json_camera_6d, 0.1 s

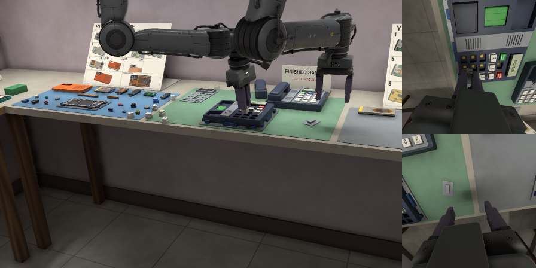R 396 -112 1263, 6 92 38, 91 11 -40, 71. L 139 -94 1351, 16 91 39, 62 -40 67, 13. Base. Camera 494, -6 -93 -38
{"right": {"position": [0.396, -0.112, 1.263], "rotation": [0.415, -0.368, 0.832, 0.908, 0.111, -0.403], "gripper": 0.071}, "left": {"position": [0.139, -0.094, 1.351], "rotation": [-0.767, -0.138, 0.627, 0.623, -0.397, 0.674], "gripper": 0.013}, "base": [0.000, 0.000, 0.000]}

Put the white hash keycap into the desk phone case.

{"right": {"position": [0.396, -0.112, 1.264], "rotation": [0.414, -0.368, 0.832, 0.908, 0.111, -0.403], "gripper": 0.071}, "left": {"position": [0.157, -0.085, 1.335], "rotation": [-0.884, -0.056, 0.464, 0.439, -0.439, 0.784], "gripper": 0.009}, "base": [0.000, 0.000, 0.000]}
